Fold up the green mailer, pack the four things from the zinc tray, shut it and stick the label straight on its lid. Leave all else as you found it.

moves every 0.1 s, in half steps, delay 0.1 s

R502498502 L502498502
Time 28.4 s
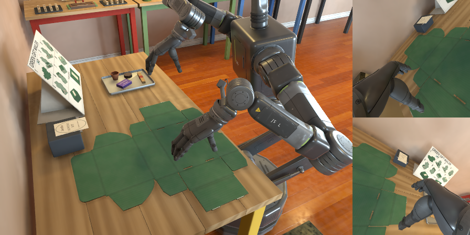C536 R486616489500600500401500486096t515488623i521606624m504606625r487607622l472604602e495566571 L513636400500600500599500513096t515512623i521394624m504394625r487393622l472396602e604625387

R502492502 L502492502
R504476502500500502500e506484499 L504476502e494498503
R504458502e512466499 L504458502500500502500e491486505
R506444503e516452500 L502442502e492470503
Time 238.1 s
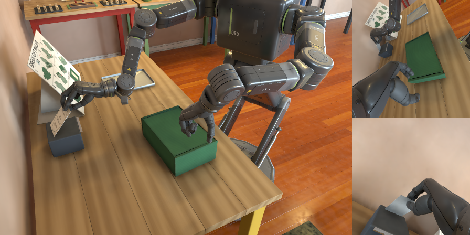C536 R402629446427557464449418474000t515540623i524551626m506553625r491541557l479541552e464585539 L514628409511599492577486438052t515487624i524420625m506420625r490460566l479461560e593585431

R574482501497498506500 L428516564500498502500
R600494502497496508500 L455510543
R608500505495496507500e503498492 L484502518
R612502505495498507500e508502487
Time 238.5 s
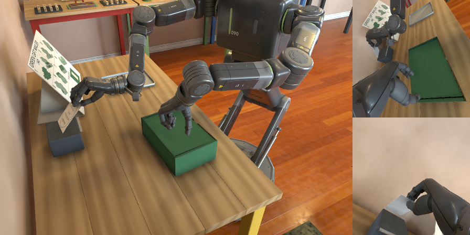C536 R415625445425554461452416475000t515540623i524551625m506553624r490542556l478542551e463583540 L500632421511599492578486439052t515487624i524420625m506420625r490460566l479461560e583587435

R616502504495498507500e513506479
R612500503497498508500e517510476
R612502505497496508500e520512470
R614502506495496507500e524516467
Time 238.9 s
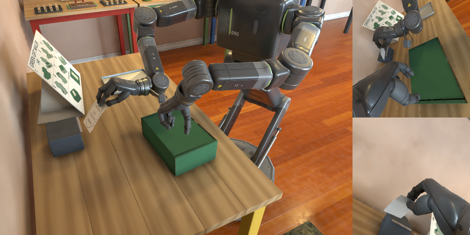C536 R437626446424549458457413477000t515540623i524551625m506553624r490542556l478542551e465583537 L500632421511599492578486439052t515487624i524420625m506420625r490460566l479461560e583587435

R612504505495498507500e529520463
R612502503495498507500e533520460
R614502504497496508500e535532464
R612504505497496508500e533554476
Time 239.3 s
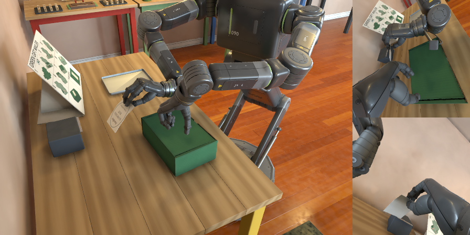C536 R460626447422544455462410479000t515540623i524551625m506553624r490542556l478542551e470587530 L500632421511599492578486439052t515487624i524420625m506420625r490460566l479461560e583587435

R610502505495498507500e536570482 L502498502
R610502507495498507500e542582485
R610500505495496507500e547594496
R610502505497496508500e556604503
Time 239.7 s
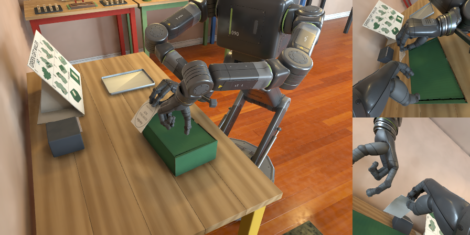C536 R482627447421539453467408480000t515540623i524551625m506553624r490542556l478542551e477599526 L500632421511599492578486439052t515487624i524420625m506420625r490460566l479461560e583587435

R602502506495498507500t500505498i499497499m500497498r500501499e562596503
R566500506e544558501
R526498503e518522502
hold
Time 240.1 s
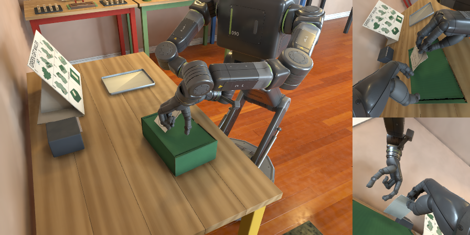C536 R502627448420534451471406482000t515540623i524552625m506553624r490543556l478542551e488617526 L500632421511599492578487439052t515487624i524420625m506420625r490460566l479461560e583587435

R498500502500498500500
hold
hold
hold
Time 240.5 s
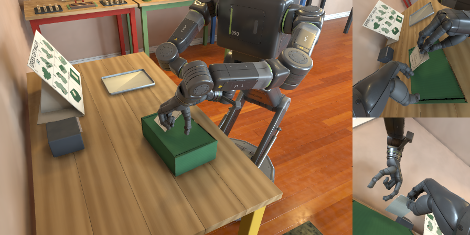C536 R502627448420534450471406482000t515540623i523552625m507553624r490543556l478542551e488617526 L500632421511599492578486439052t515487624i524420625m506420625r490460566l479461560e583587435

hold
R502496502 L502496502
hold
hold
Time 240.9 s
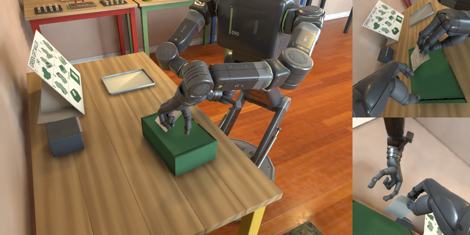C536 R502627448420534450471406482000t515540623i523552625m507553624r490543556l478542551e488617526 L500632421511599492578486439052t515487624i524420625m506420625r490460566l479461560e583587435

hold
R498508498496506498500
R499518494495510495500e526528501
R500528496e527540509
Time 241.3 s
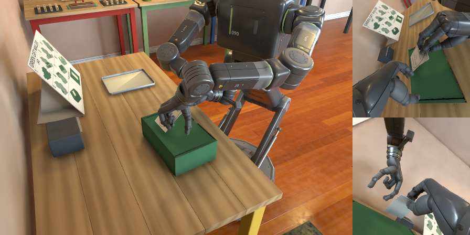C536 R502628448420534451470406484000t515540623i523552625m507553624r490543556l478542551e489618526 L500632421511599492578486439052t515487624i524420625m506420625r490460566l479461560e583587435

R504530502498502500500e522542519
R509530509e522540521
R515530512e523540523 L497498508
R515528512e525540523 L482510530
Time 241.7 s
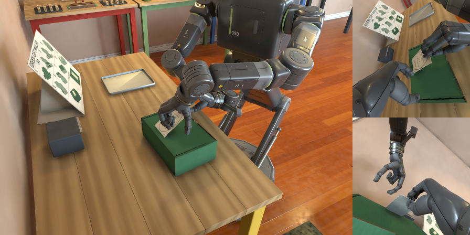C536 R503635448419534453469406486000t515540623i523552625m507553624r490543556l478542551e494626529 L500632421511599492578487439052t515487624i524420625m506420625r490460566l479461560e583587435

R513526512e523536523 L466524552
R511524511e522530519 L463532558
R509524509e518524514 L470534547
R505514507e513514508 L482536532
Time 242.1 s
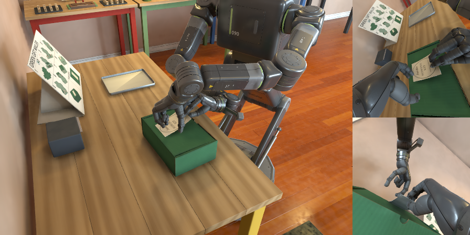C536 R505640450419534453469406486000t515540623i523552625m507553624r490543556l478542551e499633533 L494637430511599492578486439052t515487624i524420625m506420625r490460566l479461560e580589437

L489536521
R500498502 L496530514
L501524508
L504512502
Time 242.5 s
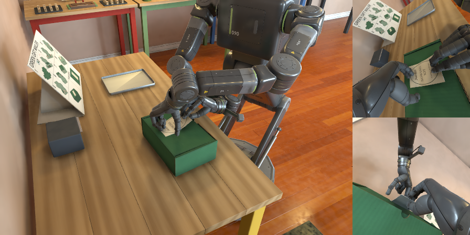C536 R506642450419534452469406486000t515540623i523552625m506553624r490543556l478542551e501635534 L492644433511599492578487439052t515487624i523420625m506420625r490460566l479461560e578593439

Lm500499501
Li501498501
Rt500504499i500497499m499497498
Lm500498501
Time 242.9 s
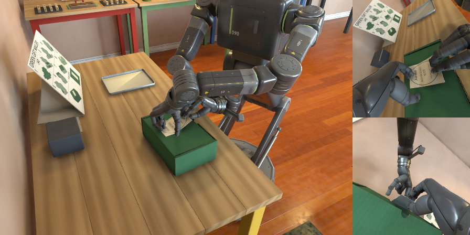C536 R506642450419534452469406486000t515540623i524552625m506553624r490543556l478542551e501635534 L492644434510599492578488439051t515487624i523421625m506421625r490460566l479461560e579594439

Rt500502500i500498500m500498500 L506502503i501497501m500498501
Rt500501500i499500500m501500500 L511492505e511490491
Rt500499500i499501500m501501500 L521486513
Rt500498500i500502500m500502500 L534488522
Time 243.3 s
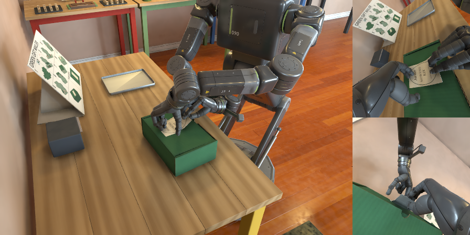C536 R506642450419534452469406486000t515540624i524552626m507553624r490543556l478542551e501635534 L493643434510599492578487439053t515487624i524419626m506419626r490460566l479461560e579594439

Rt500497500i500503500m500503500 L536502522i500501499
Rt500497500i500504500m500503500 L524518515m500501499
Rt500493500i500508500m500505500r500500503l501498502 L509520507
Rt501494500m500505501r500499504l501497503 L503514504i499501500
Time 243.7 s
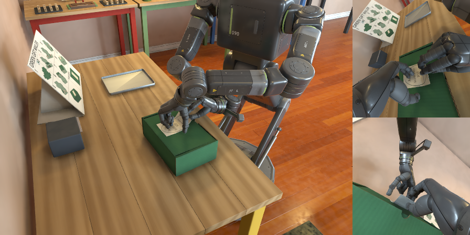C536 R506642450419534452469406486006t514535624i523555625m507556624r490543556l478542551e500635534 L499644437510599492578487439052t515487624i524420625m506420625r490460566l479461560e586595435

Rt501494500r500498507l500499504 L504512502498500498500
Rl500499503 Li500499501m500499501
Rr500500504
Rm500501500r500500502l500500502 Lm501498501
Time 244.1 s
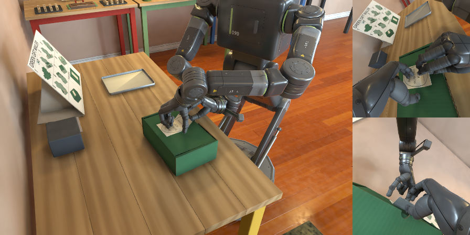C536 R506642450419534452469406486017t515529624i524561626m507561625r490541563l478539555e501635534 L499644438509599492578488439051t515487624i523421625m506421625r490460566l479461560e587595435

R504498502r500500502l501500502 Li500498501m501498501
R513498508r500500502e511512507
R524498515r500500502l501500502e520524517 Li500497500m500497501
R534498522t500501500r500499501l500500502e528530521
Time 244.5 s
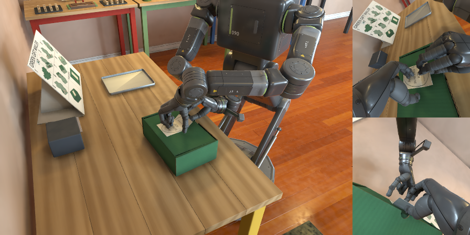C536 R507642451419534453469406486019t515527625i524561626m507562625r490541565l479539557e501635535 L499644438509599492578488439050t515487624i524422625m507421625r490460566l479461560e587595435

R541498525t500502500r500499501e532530522 Li500496500
R543496525t499503500e535530524 Li500495501m500496502
R540496523t499503499e534528522 Li500495501m500495502
R528494517t499504499e522518515
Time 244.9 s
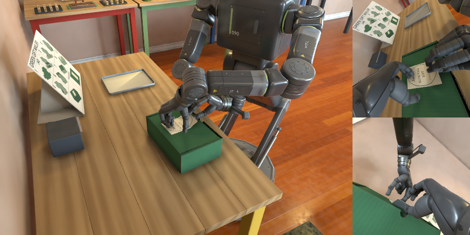C536 R512642454419534453469406485019t516527626i524561626m507562625r490540566l478539559e506641539 L499644438509599492578488438050t515487624i524422625m507422625r490460566l479461560e587595435

Rt499504498 Li500495501m499495502
R507496505 Li499495500m499495501
Rt500502500 Lm499495501
R498500500
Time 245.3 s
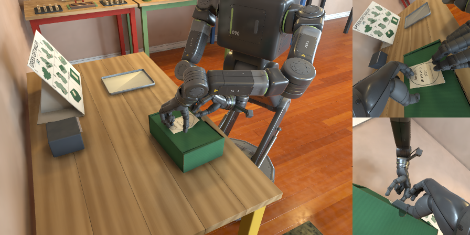C536 R516641456419534452469406486015t515531624i524561626m507562625r490540566l478539559e509643541 L499644438509599492578488439052t515487624i524420626m506420625r490460566l479461560e587595435

hold
hold
R496500500
R494500499
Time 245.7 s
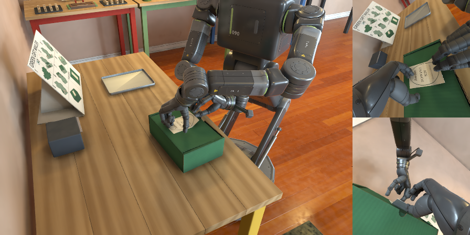C536 R516641456419534452469406486014t515532624i524561626m507562625r490540566l478539559e509643541 L499644438509599492578488439052t515487624i523420625m506420625r490460566l479461560e587595435

hold
Li500496501
Lm500495502
hold
R503498504
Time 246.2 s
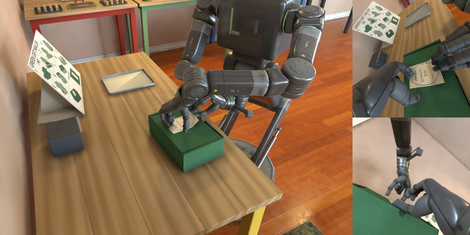C536 R515641456419534452469406486014t515532624i524561626m507562625r490540566l478539559e509643541 L499644438509599492578488439052t515487624i523420626m506420625r490460566l479461560e587595435

R515498510e521514513 Li501496500
R524498515e534524522
R526498519e532522522
R518498516e519512512 Li500496500
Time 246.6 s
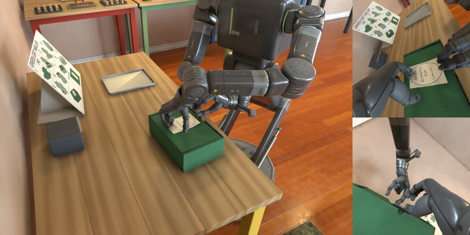C536 R519641458419534453469406486014t515532624i524561626m507562625r490540566l478539559e512645543 L499644438509599492578488439052t515487624i524420626m506420625r490460566l479461560e587595435

hold
R500500502
hold
Lm500495501
R497496506502500498500 L500512498
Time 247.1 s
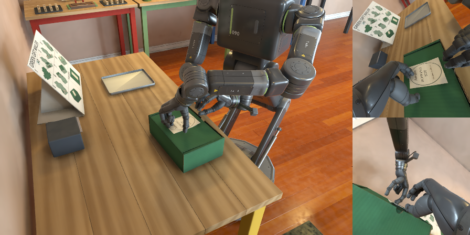C536 R521641459419534452469406486014t515532624i524561626m507562625r490540566l478539559e515647545 L499644438509599492578488439052t515487624i524420626m506420625r490460566l479461560e587595435

R492482531509496491500e495516538 L500494500
R482466562514494482500t500497500i500503500m500503500e488526569 L504478502498498496500
R474456579519494476500t500492500i500508500m500508500e492528586 L518470514i500500499
R470452581517494476500t500487500i500513500m500513501e493520574 L537476525i500503499m500503499
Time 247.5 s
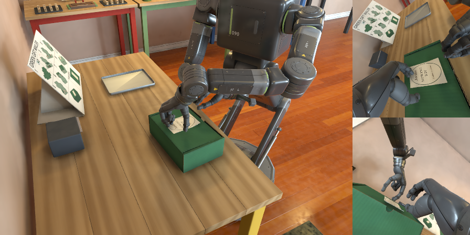C536 R519637467424544453462410478017t515531625i524563626m507563625r490540566l478539559e513650552 L500642438511599492578487439056t515487624i524416626m506415626r490460566l479461560e587594435

R467450577517496476500t500489500i500511500e489512559 L541496527i500503500m500504499
R461452572517500476500e481504540 L532516520m500504499
R455454569517502476500m500502500e483498528 L515526510
R456456565515500476500e483498520 L503528504i500501500
